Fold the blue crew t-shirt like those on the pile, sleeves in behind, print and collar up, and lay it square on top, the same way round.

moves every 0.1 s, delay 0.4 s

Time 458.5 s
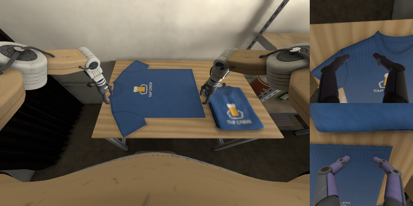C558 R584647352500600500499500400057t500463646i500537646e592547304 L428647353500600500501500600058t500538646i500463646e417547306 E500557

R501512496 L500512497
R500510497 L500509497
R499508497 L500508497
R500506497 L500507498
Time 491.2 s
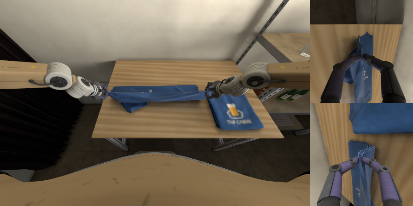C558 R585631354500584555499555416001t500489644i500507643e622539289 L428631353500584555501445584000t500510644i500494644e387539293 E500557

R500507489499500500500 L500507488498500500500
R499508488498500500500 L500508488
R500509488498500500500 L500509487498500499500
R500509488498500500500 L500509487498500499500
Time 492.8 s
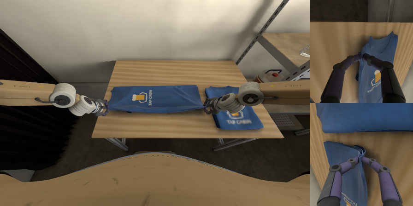C558 R585648336500590544499544410001t500489644i500507643e624548286 L427648334501589545501455589000t500510644i500494644e384549289 E500557

R500507492497500500500e498507500 L500508492497500500500
R500507493497500500500i500471482 L500507492497500500500
R499506493498500500500 L500506493497500500500
R499506494498500500500 L499506493
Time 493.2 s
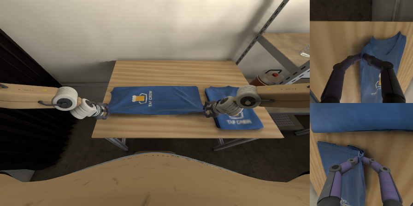C558 R585652332500592540499540408001t500489644i500507644e624551286 L427652330501591540501460591000t500510644i500494644e384552289 E500557

R500505494498500500500 L499505494498500500500
R501503495498500500500 L500504495
R500502496 L500502497499500500500
R500500498 L500499498
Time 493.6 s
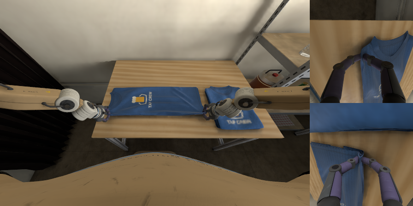C558 R585657329500593536499536407001t500489644i500507644e623553286 L427656326500593536501464593000t500510644i500494644e385554289 E500557

hold
hold
hold
hold
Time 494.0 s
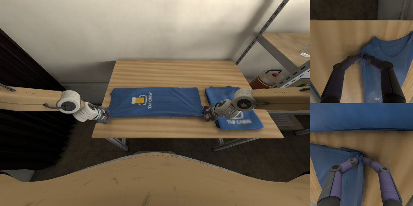C558 R585658327500594534499534406001t500489644i500507644e623554286 L427658325500594534501466594000t500510644i500494644e385555289 E500557

hold
R500499500
hold
L500499499
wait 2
R499499498501500500500 L500499498501500500500
R499499497 L500500496
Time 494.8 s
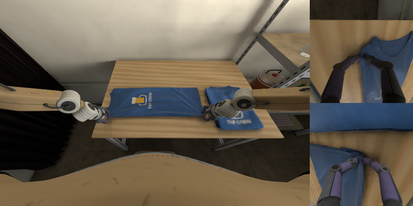C558 R585658327500594534499534406001t500489644i500507644e623554286 L427658325500594534501466594000t500510644i500494644e386555289 E500557

R500500496502500500500 L500500495502500500500
R500500496502500500500 L500500495
R500500495502500500500 L500500495502500500500
R500500496 L500500495
hold
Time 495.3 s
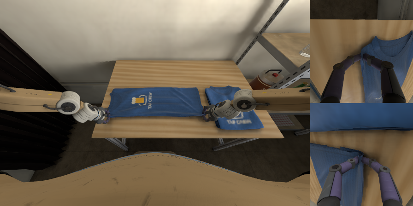C558 R584658327500594535499535406001t500489644i500507644e623555286 L427658324501594535501465594000t500510644i500494644e385555289 E500557

hold
hold
hold
hold
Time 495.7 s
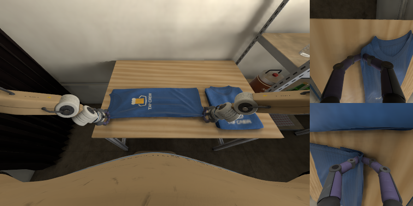C558 R584659326500593537499537407001t500489644i500507644e624555285 L427659322501593537501463593000t500510644i500494644e384556288 E500557

L500499500
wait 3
Rt500518491i500475486 Lt500483492i500524487
R500498498t500516493i500479489 L500498499t500488495i500518491
Rt500514493i500481490 L500498498t500489495i500516492
R500498498t500507497i500491496 L500498498t500495498i500507497
R500498498t500496500i500506501 L500498498t500505501i500493501
R500498498t500492501i500511502 L500498498t500508501i500489501
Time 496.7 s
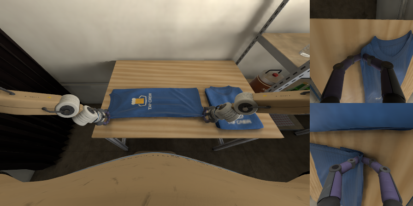C558 R584659326500593537499537407001t500489644i500507644e624555284 L427659323501593537501463593000t500510644i500494645e384556288 E500557

R500498498t500489502i500515503 L500498497t500511501i500485501
R500498497i500510502 L500498497t500507501i500490501
R500497497t500494501i500507501 L500497497t500506500i500493501
R500497497t500497500 Lt500503500
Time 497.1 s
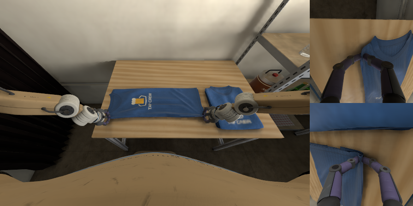C558 R584659325500593537499537407003t500488645i500508644e624555284 L427659322501593537501463593004t500512645i500492645e384556288 E500557

Rt500496500i500505500 L500498498t500505500i500495500
R500497498 L500497497t500503500
R500497497t500495500i500505500 L500497497t500505500i500494500
R500496497i500504500 L500496497i500496500
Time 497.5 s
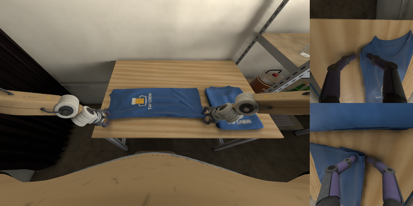C558 R584658325500593537499537407027t500478646i500521647e624555284 L427658322500593537501463593027t500522646i500479646e384556288 E500557

R500495497t500496500i500504500 L499495497t500504500i500496500
R500493497 L499493497t500502500
R500489497499500500500t500497500i500503500 L500490497499500500500t500502500i500497500
R500486497498500500500 L500486497498500500500
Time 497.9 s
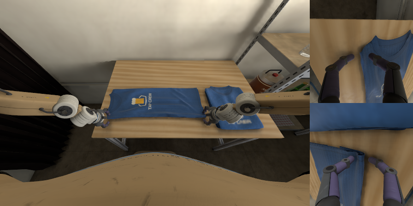C558 R584658324500593537499537407037t500473646i500526647e625555284 L428658321501593537501463593038t500527646i500474647e383556287 E500557

R499485497498500500500t500497500i500503500 L500484498t500503500i500497500
R500483498 L500484498498500500500t500502500i500498500
R500482499498500500500i500502500 L500483498497500500500t500502500i500498500
R500483499496500500500 L500482499496499501500
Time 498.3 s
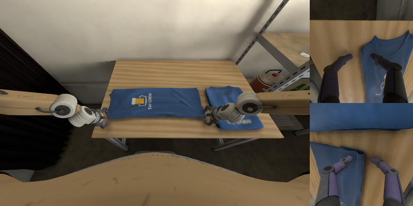C558 R585655323500593537499537407045t500469646i500530647e626553283 L427655320501593537501463593045t500531646i500470647e383554287 E500557

R500481500495500500500t500498500i500502500 L500481500496499501500t500502500i500498500
R500480500495500500500 L500481500495500500500
R500480499495500499500t500498500i500503500 L500480500495500500500t500502500i500498500
R499478499495500499500i500502500 L500478500495500500500i500498500e504482505
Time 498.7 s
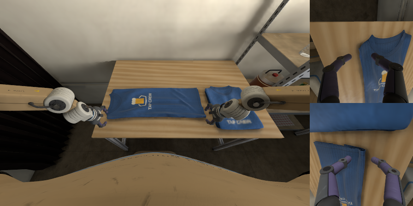C558 R584648322500594534499534406050t500466646i500533647e627549283 L427648319501594534501466594050t500533646i500467647e382550287 E500557

R499477500495500500500t500498500i500502500e496482506 L500477500495500500500t500502500i500498500e504481504
R500477500495500500500 L500477500495500501500i500498500
R500481500496500500500 L500481500
R500490499 L500490500498500500500
